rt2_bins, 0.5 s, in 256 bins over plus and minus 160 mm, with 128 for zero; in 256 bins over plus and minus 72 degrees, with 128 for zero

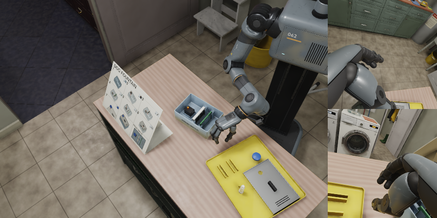R 546 -166 122, 38 1 -92, 61 -75 24, 31, tips 16 24 123, 26 70 125, 6 71 125, -13 40 66. L 414 309 397, 69 -45 -57, -32 -89 32, 96, tips 17 13 122, 29 -106 123, 6 -107 125, -18 -107 121. Camera 1154 7 1285, -45 -35 -82, -51 86 -9

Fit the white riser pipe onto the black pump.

0 185 194 128 122 148 180 174 128 128 128 128 128 128 128 128 128 128 128 128 128 128 128 128 128 128 0 128 128 128 128 128 128 128 128 128 128 128 128
